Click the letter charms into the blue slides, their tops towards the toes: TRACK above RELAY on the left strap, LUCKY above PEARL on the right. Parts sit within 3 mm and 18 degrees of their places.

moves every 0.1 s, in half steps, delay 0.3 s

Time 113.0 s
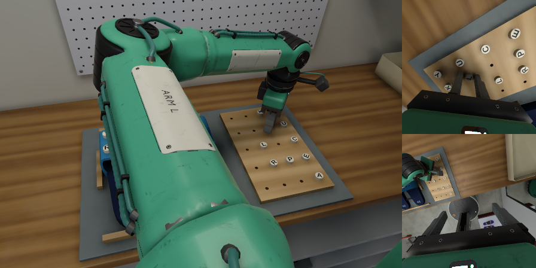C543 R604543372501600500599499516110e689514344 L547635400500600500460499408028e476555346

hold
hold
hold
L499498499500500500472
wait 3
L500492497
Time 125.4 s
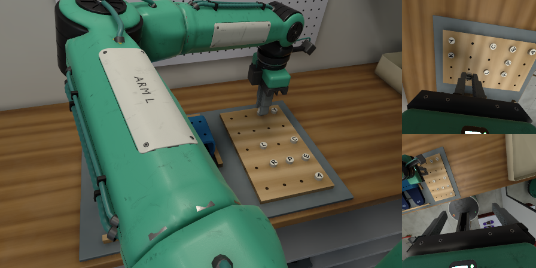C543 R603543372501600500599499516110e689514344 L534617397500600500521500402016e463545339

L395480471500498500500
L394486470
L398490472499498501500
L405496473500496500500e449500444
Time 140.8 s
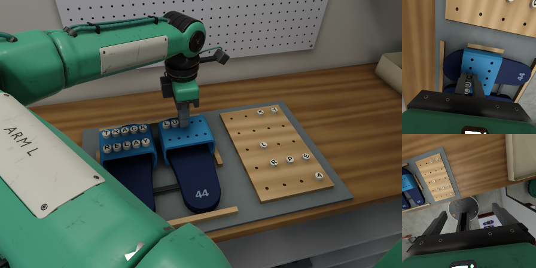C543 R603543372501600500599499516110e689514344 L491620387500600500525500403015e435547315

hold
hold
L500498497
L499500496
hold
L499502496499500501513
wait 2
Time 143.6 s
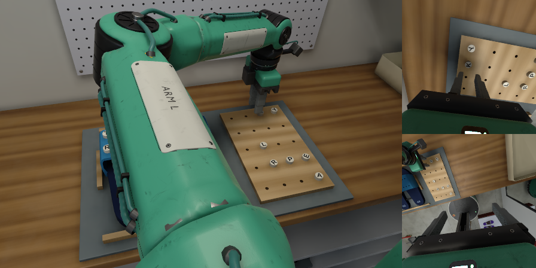C543 R604543372501600500599499516110e689514344 L541630414500600499525499403028e480555347

L499510499
hold
hold
hold
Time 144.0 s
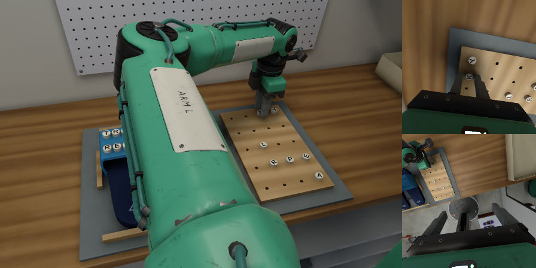C543 R604543372501600500599499516110e689514344 L543634415500600500525500403028e483558348

L497498497
hold
L494500497
hold
hold
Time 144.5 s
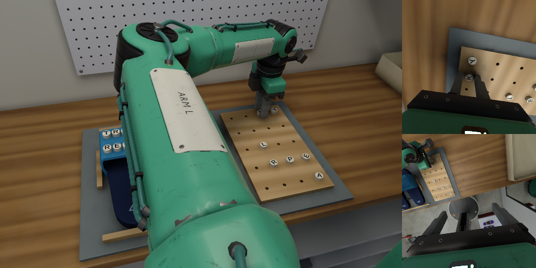C543 R604543372501600500599499516110e689514344 L543635415500600500525500403028e482558348

hold
hold
hold
hold
hold
hold
L500498497
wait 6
L499498499500500500472
hold
hold
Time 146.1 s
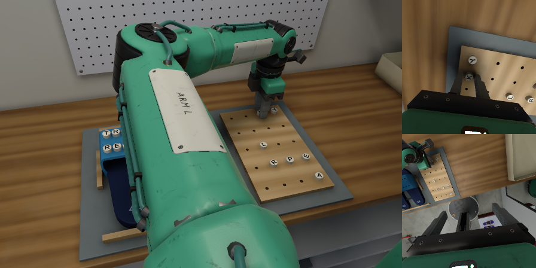C543 R604543372501600500599499516110e689514344 L543635415500600500525500403028e482558348

hold
L500490497
L500480497e504488502
L492466494e496478498
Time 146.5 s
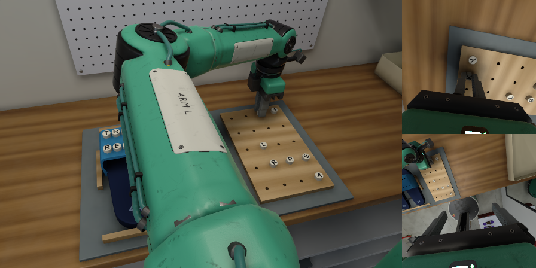C543 R604543372501600500599499516110e689514344 L543635415500600500525500403016e482558348

L479452486
L457444474
L435440462
L416446450e418466461
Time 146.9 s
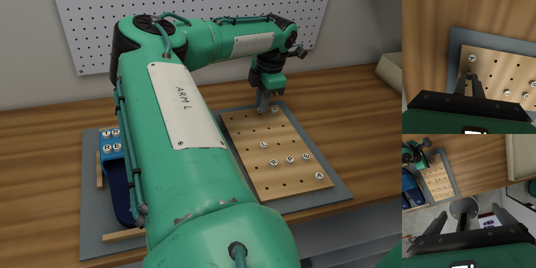C543 R604543372501600500599499516110e689514344 L541629414500600500525500403015e480554347

L409452445e411470451
L403460442e410476444
L402468441e413484438
L405474444e419490436
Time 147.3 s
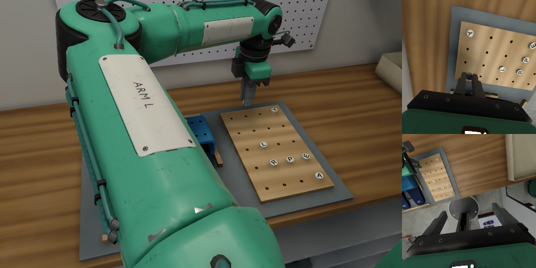C543 R603543372501600500599499516110e689514344 L528619406500600500525500403015e467548341

L409482445e429494438
L421492453e441500445
L439502463e458502457
L460510474
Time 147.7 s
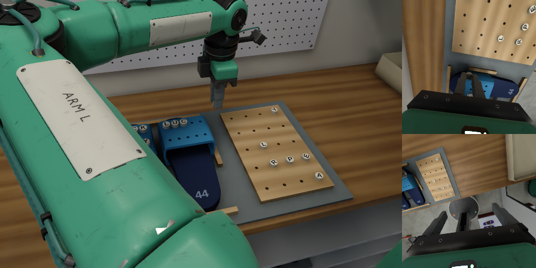C543 R603543372501600500599499516110e689514344 L508613395500600500525500403015e448543328

L479514486
L492512494
L497508497
hold
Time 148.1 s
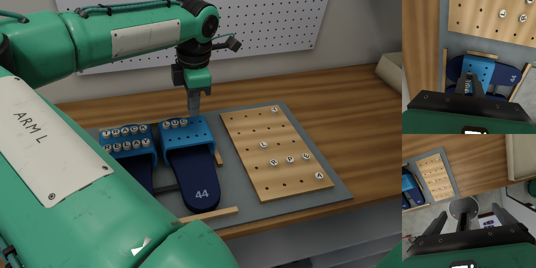C543 R603543372501600500599499516110e689514344 L496614388500600500525500403015e438544318

hold
hold
hold
hold
L501498499
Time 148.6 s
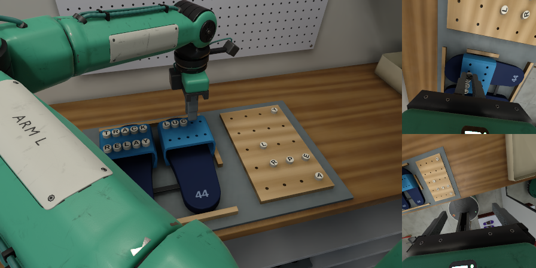C543 R603543372501600500599499516110e689514344 L496615388500600500525500403015e437544317

hold
L501498499
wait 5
L500508497
L500516497
L500522497
L500522500
L500514500
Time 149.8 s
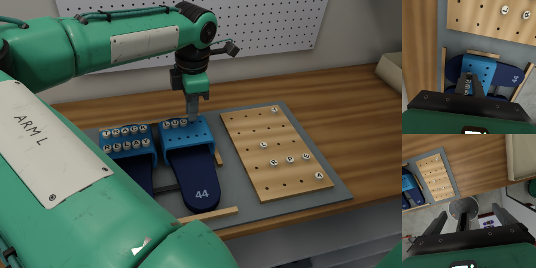C543 R603543372501600500599499516110e689514344 L496617388500600500525500403015e437545318

hold
hold
hold
L500514497
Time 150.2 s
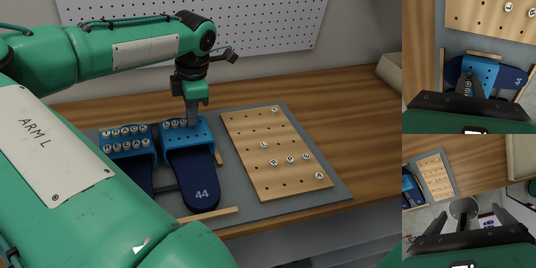C543 R603543372501600500599499516110e689514344 L496620388500600500525500403015e438547318

L500524497
L500526497
hold
L499510499
L499496499
L500492497
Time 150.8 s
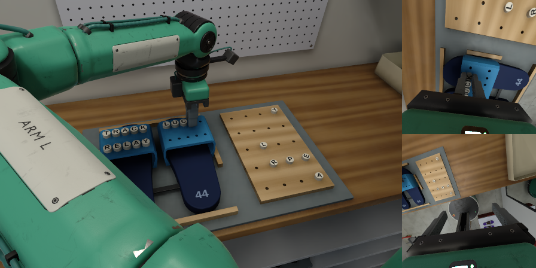C543 R604543371501600500599499516110e689514345 L496620388500600501525501403015e438547318

hold
L502492496
hold
hold
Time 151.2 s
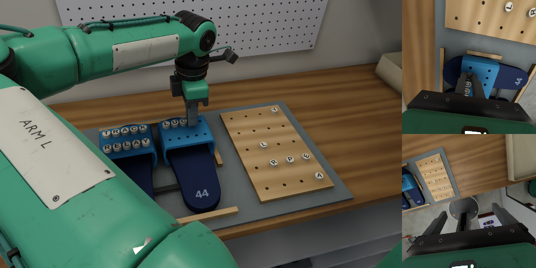C543 R603543372501600500599499516110e689514345 L496620388500600500525500403015e438547318

hold
hold
hold
hold
L500498497
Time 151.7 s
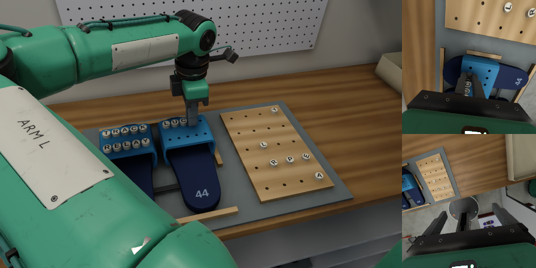C543 R603543372501600500599499516110e689514344 L496620388500600500525500403015e437547318

L497500497
L497502497
L499502496500500500513
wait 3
L500498500
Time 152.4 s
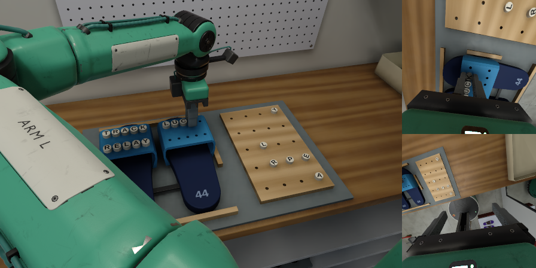C543 R603543372501600500599499516110e689514344 L496620388500600500525500403028e437547318

L501488499
L504476499e506484503
L520470506500496500500
L542472519500492500500
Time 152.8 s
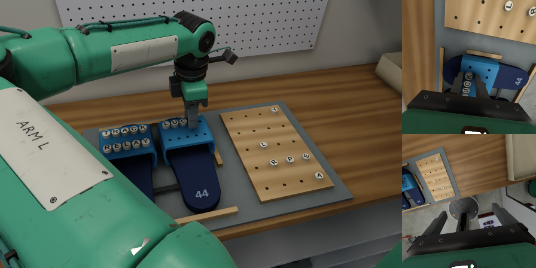C543 R603543372501600500599499516110e689514344 L495620388500600500525500403028e437547318

L566488534500486500500
L586504543500484500500
L596516548500482500500e579508571
L598520548500482500500e586512570
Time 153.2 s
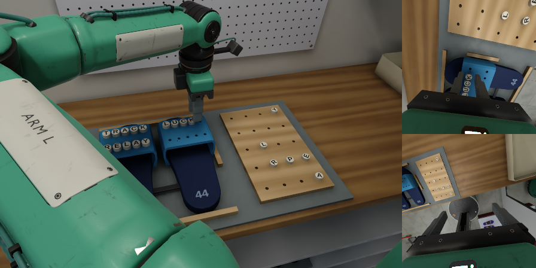C543 R603543371501600500599499516110e689514344 L501615391500600500529500404028e443544323

L598524548500482500500e593512566
L597528547500482500500
L597530549503482500500
L596530548503482500500
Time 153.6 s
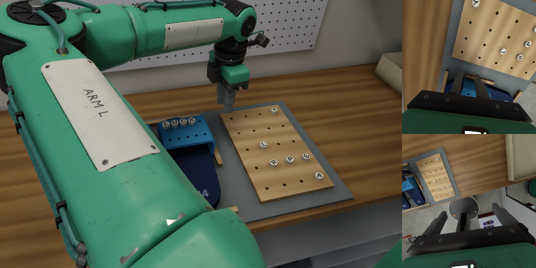C543 R603543372501600500599499516110e689513344 L521619401500600499541499409028e460546337

L589534543503482500500
L580534540501484499500e598532535
L560532529501486499500e577528525
L540528520501488499500e556522517
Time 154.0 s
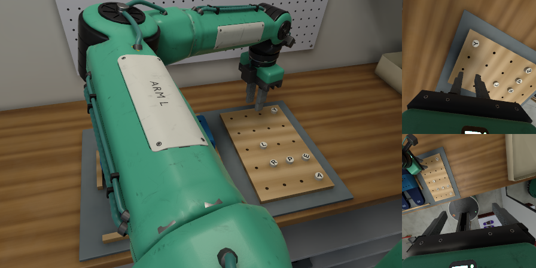C543 R604543372501600500599499516110e689514344 L541625412500600499553499415028e481552347

L517524509e532518508
L504518502501496501500e515518502
R497498497 L499510499e510514502
hold
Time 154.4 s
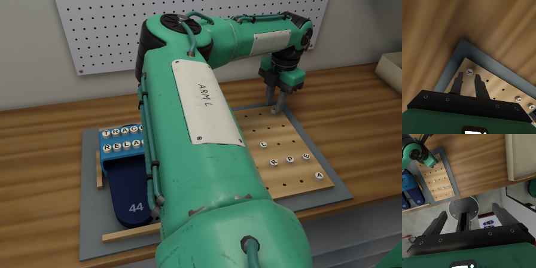C543 R604543372500600500599499516110e689513344 L553632418500600499561499421028e492556350

L499500499501500499500
hold
hold
hold
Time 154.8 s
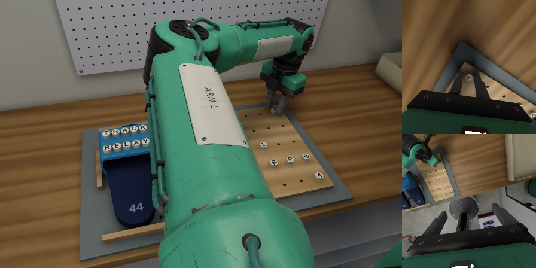C543 R604543372501600500599499516110e689513344 L553635418499600499562500421028e493558351

hold
hold
L496496496
hold
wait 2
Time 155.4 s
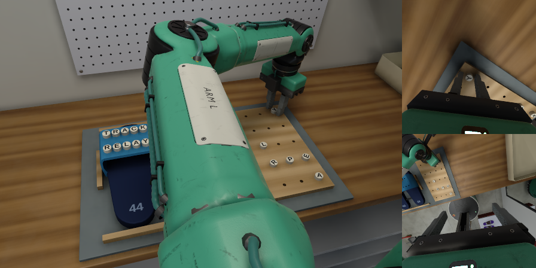C543 R604543372501600500599499516110e689513344 L553635418500600500562500421028e492558350

hold
hold
hold
L499498499500500500472
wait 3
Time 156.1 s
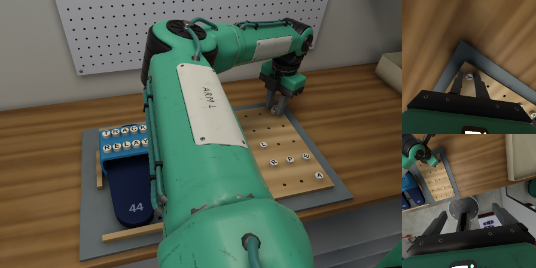C543 R604543372501600500599499516110e689513344 L553635418500600500562500421027e492558350

L497494497
L499484496
L493468493500502500500
L484454488500506500500
L463450480500510500500
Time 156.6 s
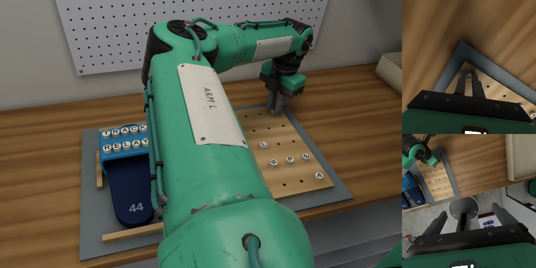C543 R604543372501600500599499516110e689513344 L553635418500600500562500421015e492558350

L441452468499514499500e434468479
L423454457499518499500e419464471
L416460453499518499500
L413464450500518500500
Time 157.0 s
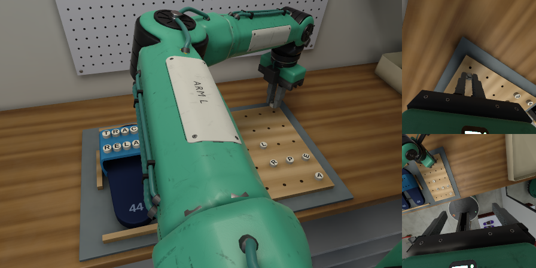C543 R604543372500600500599500516110e689513344 L550627416499600500558500419015e487553349

L412470448499518501500
L410474449499518501500e420486451
L410478449499518501500e424484447
L413482450500518500500e429488446
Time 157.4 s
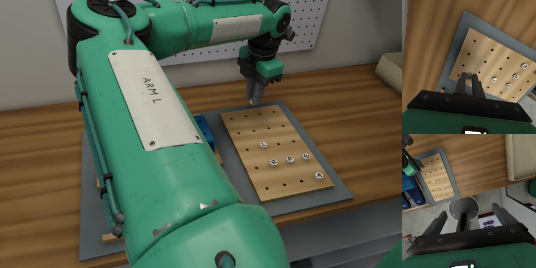C543 R604543372501600500599499516110e689514344 L531618405500600500546500411015e463546339

L417486454500518500500
L427494459499516499500
L445502467497512500500
L463506477499508501500
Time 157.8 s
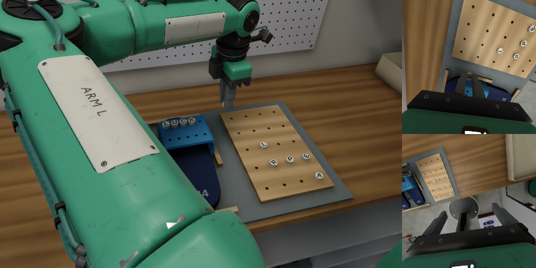C543 R603543372501600500599499516110e689514344 L514614397500600500535500406015e451543330

L481508488500506500500
L490508493
L497506497
hold
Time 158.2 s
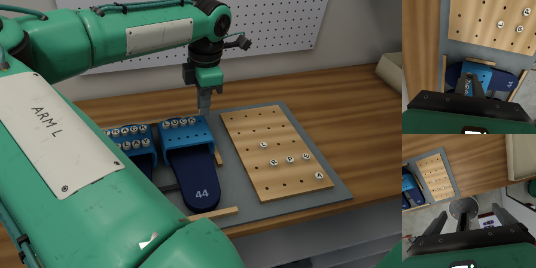C543 R603543372501600500599499516110e689514344 L502614390500600500526499404015e441544321

hold
L500498497
hold
hold
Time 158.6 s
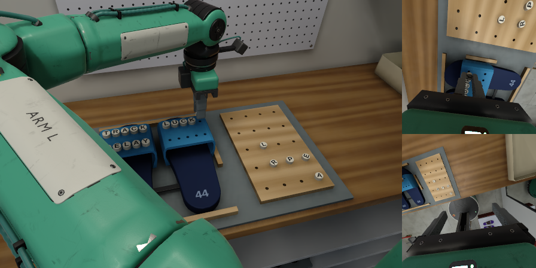C543 R603543372501600500599499516110e689514344 L501615389500600500525499403015e440545320

hold
hold
L501498499
L504500499
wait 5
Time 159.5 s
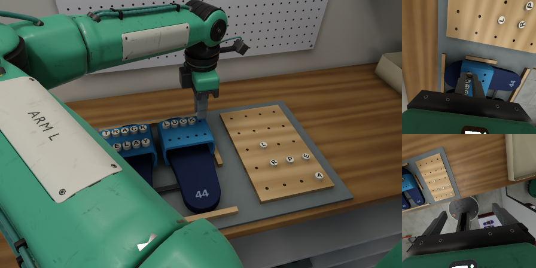C543 R603543372501600500599499516110e689514344 L501615389500600500525499403015e440545321

hold
L499506499
L497514500
L499520499
L500520497
L501514499
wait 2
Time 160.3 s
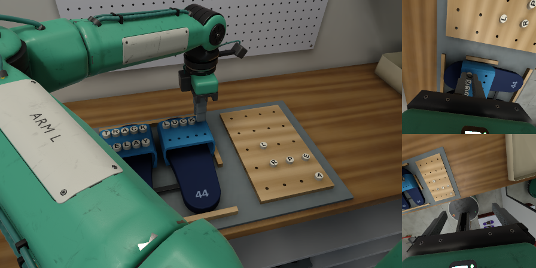C543 R603543372501600500599499516110e689514344 L501619390501600500525500403015e440547321

hold
L500514497e505500506
L500524497
L500526497
L499522499499502501500
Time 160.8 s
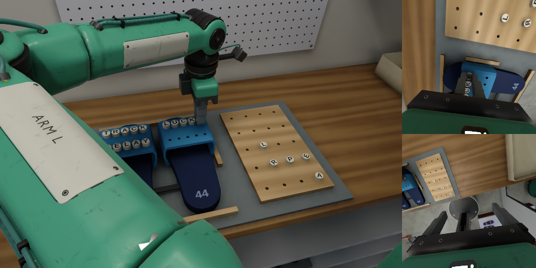C543 R603543372501600500599499516110e689514344 L501620390500600500525500403015e440547321

L499510499
L499496499
L499492499
hold
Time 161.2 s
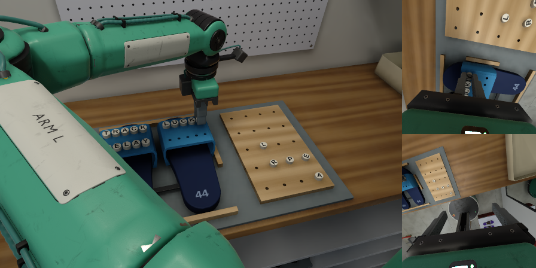C543 R604543371501600500599499516110e689514345 L501620390500600500524500403015e441547322

hold
hold
hold
hold
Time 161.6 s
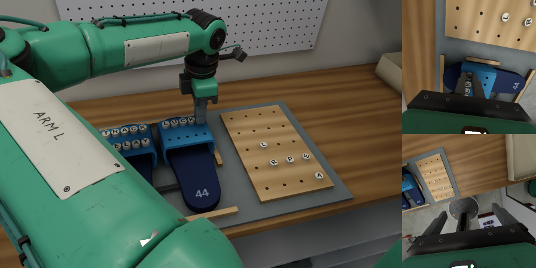C543 R603543372501600500599499516110e689514344 L501620390500600499524500403015e440547321

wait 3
L499498496
L499500496
L499502496
L499502496500498500513
hold
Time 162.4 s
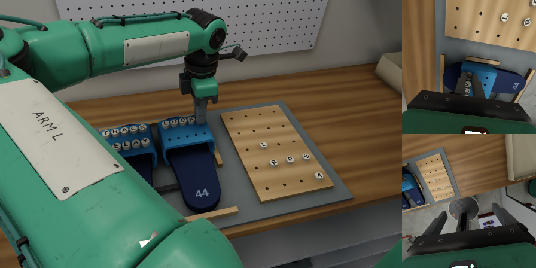C543 R603543372501600500599499516110e689514344 L501620390500600500524500403015e440546321

L499500496500500500500
hold
L500498497
L501488499
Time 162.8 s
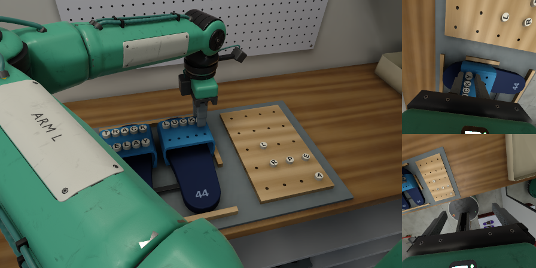C543 R603543372501600500599499516110e689514344 L500620389500600500525500403028e440547321

L503478497
L517474492
L537476485
L563490477
L583504472e538494536
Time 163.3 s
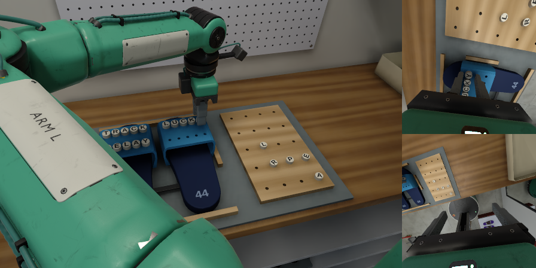C543 R603543372501600500599499516110e689514344 L501618389500600500525500403028e440546321

L593516469
L593520469
L592526467
L592528467e553510543
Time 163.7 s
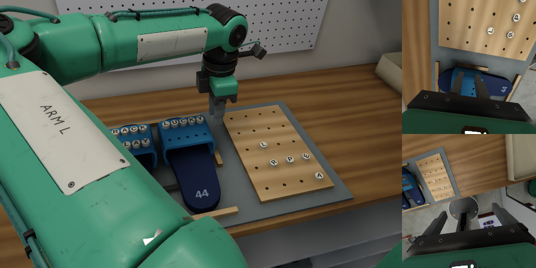C543 R603543372501600500599499516110e689514344 L512616385500600500525500403028e444544325

L592530467500502500500
L591532468
L585534471
L575532475
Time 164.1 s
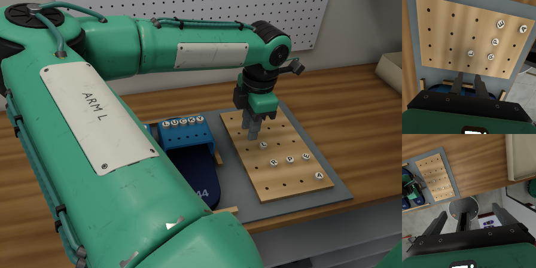C543 R603543372501600500599499516110e689514344 L532621379500600500525500403028e454546333

L556532478
L536528486e532514517
L517524492
L504516496
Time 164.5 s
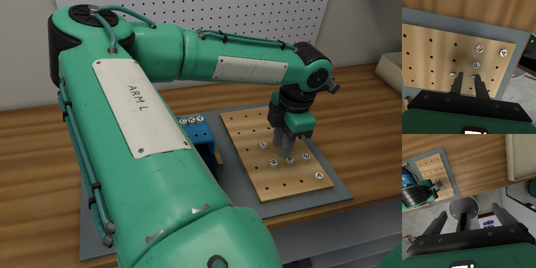C543 R604543372501600500599499516110e689514344 L550629373500600500524500403028e466550341

L500510497
L499504499
hold
hold
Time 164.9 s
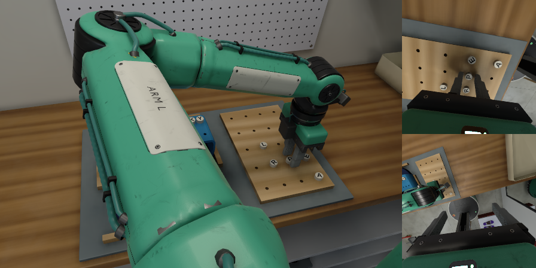C543 R604543372501600500599499516110e689514344 L555634371500600500524500403028e471553343

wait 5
L497498497
hold
L499498499
hold
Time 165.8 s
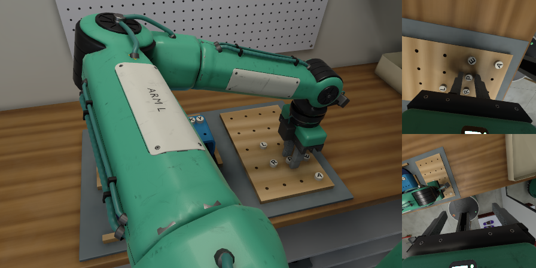C543 R604543372501600500599499516110e689514344 L555635371500600500524500403028e471553343

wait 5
L499498499500500500472
hold
hold
hold
L500492497
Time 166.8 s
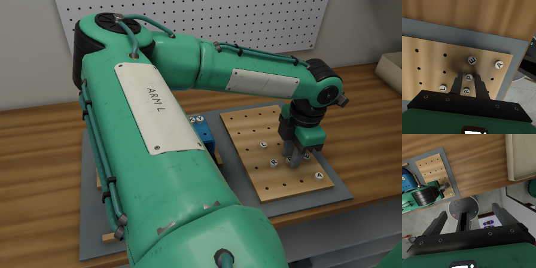C543 R604543372501600500599499516110e689514344 L555635371500600500524500403017e471553343

L500482497
L494468497
L485452498
L463444498
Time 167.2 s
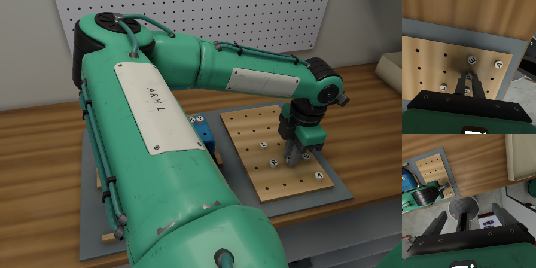C543 R604543372501600500599499516110e689514344 L555633371500600500524500403015e471552343

L439442499e450466470
L417450498e434470458
L402458500e426476449
L400466500
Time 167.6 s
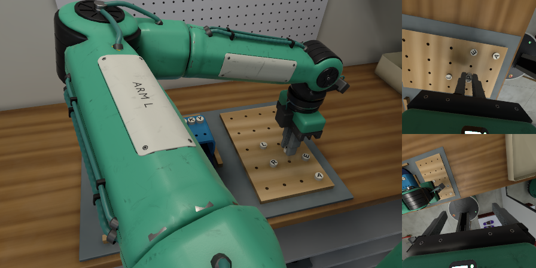C543 R604543372500600500599500516110e689514344 L548623372500600500524500403015e464546339

L397472500
L394478500
L395484501
L395486501e445498440
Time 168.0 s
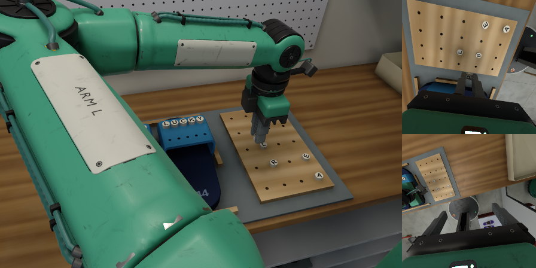C543 R603543372501600500599499516110e689514344 L530616372500600500524500403015e452543331

L394490500500498500500e449498438
L400494500
L404498502
L419502501
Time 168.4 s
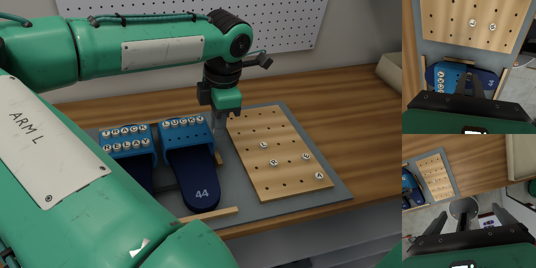C543 R603543372501600500599499516110e689514344 L505613373500600500524500403015e435542314

L435506500
L456508500
L475508499
L487506498
